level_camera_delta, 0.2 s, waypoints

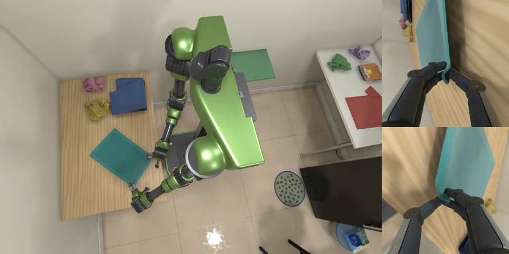R -168 1476 212, -65 76 6, -76 -65 6, 0, tips 0 -8 145, 12 6 147, -12 4 146. L -276 1477 20, -47 56 68, 32 83 -46, 0, tips 0 7 146, 12 -5 147, -12 -4 147. Base. Camera 1524, 8 95 29, 100 -9 0

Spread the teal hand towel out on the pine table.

R515514492500500496500t500531480i500474485m500476486 L514513492499500499501t500468478i500524486m500528484 B500500500
